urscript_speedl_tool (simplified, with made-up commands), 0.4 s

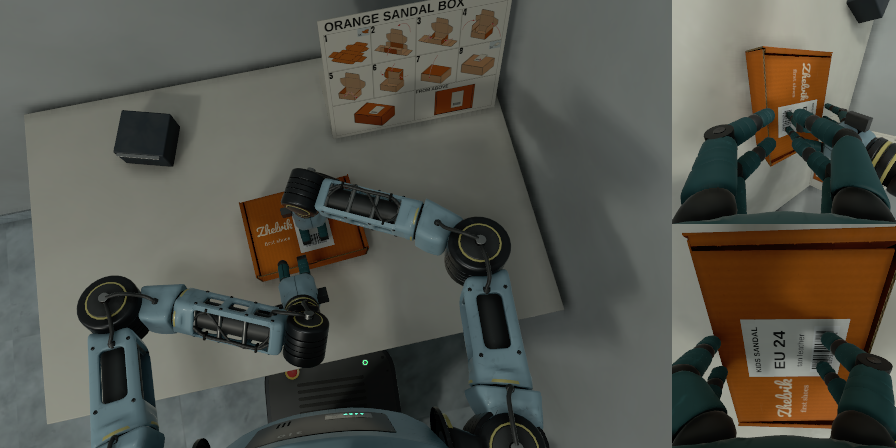R -58 1014 243, -1 100 3, 26 3 -97, 102, tips 19 -71 125, 19 47 131, -19 46 131, -19 -72 124. L -77 928 109, -14 83 54, -21 -56 80, 18, tips 19 17 131, 19 -17 131, -19 -17 132, -19 17 131. Base. Camera 1118, 0 98 22, 100 0 0

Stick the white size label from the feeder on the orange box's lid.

right: speedl(in_tool([0.000, 0.005, -0.011, 0.01, -0.02, 0.00]), a=5)
right: rq_move(58)
right: set_thumb([0.000, 0.019, 0.004])
right: set_index([0.000, 0.006, 0.000])
right: set_middle([0.000, 0.010, -0.001])
right: set_ring([0.000, 0.058, 0.019])
left: speedl(in_tool([0.124, 0.017, 0.009, 0.38, 0.00, -0.02]), a=5)
left: rq_move(213)
left: set_thumb([0.000, 0.000, 0.000])
left: set_index([0.000, 0.000, 0.000])
left: set_middle([0.000, 0.000, 0.000])
left: set_ring([0.000, 0.000, 0.000])
set_base([0.001, 0.000, 0.000])
